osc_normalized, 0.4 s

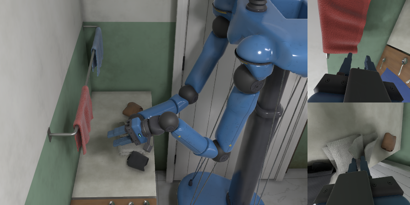R 520 -26 862, 12 -54 -83, 0 -84 54, 13. L 578 285 1135, 93 0 -37, -37 0 -93, 40. Base. Camera 475 1187 2014, -4 -79 -62, -100 4 2

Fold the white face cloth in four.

[0.000, 0.147, -0.130, -0.157, -0.002, -0.004, 0.80, 0.000, 0.000, 0.000, 0.000, 0.000, 0.000, 0.14, 0.000, 0.000, 0.000]
